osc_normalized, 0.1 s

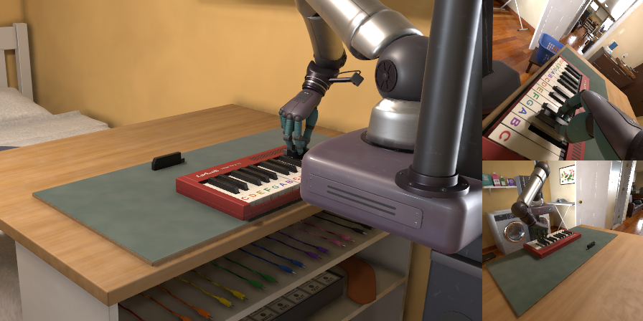R 463 -257 77, 0 0 -100, 0 100 0, 6, tips 15 37 125, 24 57 126, 6 58 125, -10 43 56, -22 42 51. Base. Camera -356 820 496, 65 -69 -32, -72 -69 3

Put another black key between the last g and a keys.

[0.005, 0.004, 0.003, 0.020, -0.023, -0.014, 1.00, 0.000, 0.000, 0.000, 0.000, 0.000, 0.000, 0.000, 0.000, 0.000, 0.000, 0.000, 0.000, 0.000, 0.000, 0.000, 0.000, 0.000, 0.000]
